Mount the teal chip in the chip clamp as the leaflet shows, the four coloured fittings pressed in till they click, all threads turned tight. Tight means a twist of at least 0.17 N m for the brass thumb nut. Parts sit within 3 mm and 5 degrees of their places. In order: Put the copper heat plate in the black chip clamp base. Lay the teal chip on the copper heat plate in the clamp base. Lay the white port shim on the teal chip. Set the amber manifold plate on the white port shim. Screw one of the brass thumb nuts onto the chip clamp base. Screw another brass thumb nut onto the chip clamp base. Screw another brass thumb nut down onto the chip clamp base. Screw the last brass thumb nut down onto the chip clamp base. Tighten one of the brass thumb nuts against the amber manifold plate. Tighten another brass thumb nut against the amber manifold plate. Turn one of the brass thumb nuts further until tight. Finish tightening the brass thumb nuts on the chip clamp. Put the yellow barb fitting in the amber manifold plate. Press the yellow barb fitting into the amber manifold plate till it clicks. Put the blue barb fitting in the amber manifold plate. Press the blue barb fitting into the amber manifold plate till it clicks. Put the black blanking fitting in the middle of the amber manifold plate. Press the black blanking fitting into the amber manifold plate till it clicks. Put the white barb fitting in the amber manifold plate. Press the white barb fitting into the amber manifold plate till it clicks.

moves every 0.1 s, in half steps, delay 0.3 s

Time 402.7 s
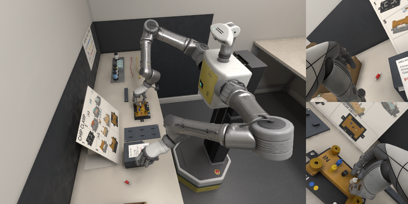C542 R473707475499600503405500469019t516533634i526568635m506569636r489544571e496603551 L489686347471594484583533544034t514484625i516414627m507453580r489457571e586602322

hold
hold
hold
R503498503
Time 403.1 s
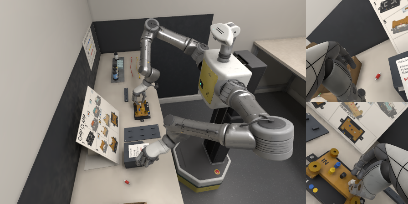C542 R473705475500600500405500469020t516533634i525569635m506569636r489544571e497602553 L489686347471594484583533544034t514484625i516414627m507453580r489457571e586602322

R504498504
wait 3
Rt501504500i500497500m500496500
Rt501505500i500496500m500495500
Rt501505500i500496500m500494500
Rt501505500i500496500m500494500
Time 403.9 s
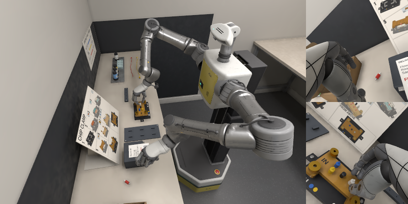C542 R473705475500600500405500469020t516533634i525569635m506569636r489544571e497602553 L489686347471594484583533544034t514484625i516414627m507453580r489457571e586602322

Rt501504500i500496500m500494500
Rt501504500i500495500m500494499
Rt501504500i500495500m500495499
Rt501504500i500495500
